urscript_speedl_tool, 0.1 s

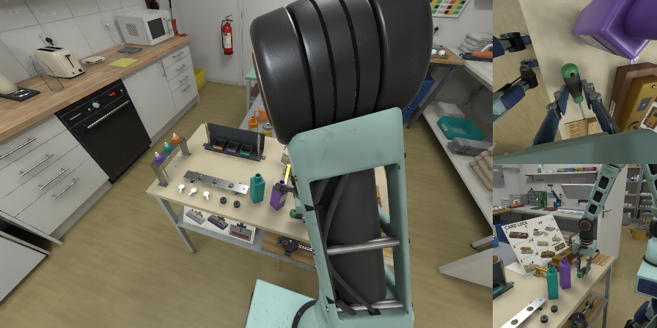R 217 624 329, 25 96 11, 12 -14 98, 33. Base. Camera 681, 0 73 68, 100 0 0

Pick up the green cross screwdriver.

speedl(in_tool([-0.070, 0.024, -0.225, 0.01, 0.70, 0.00]), a=5)
rq_move(255)
set_base([0.000, 0.000, 0.00])
